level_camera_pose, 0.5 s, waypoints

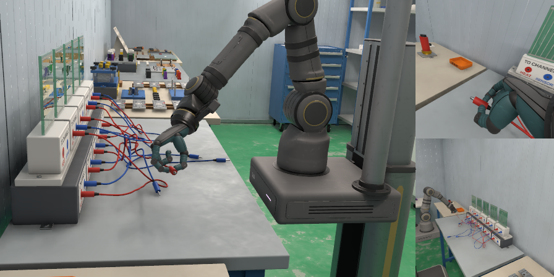R -60 333 934, 21 84 -50, -92 0 -38, 1, tips 15 29 90, 15 48 92, 6 38 53. Base. Camera 439, 1 26 97, 100 -5 0
R485583483521584450408500462001t500500500i500500500m500500500 B500500500

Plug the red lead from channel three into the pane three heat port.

R463577488510590457403519517000t503516492i504484489
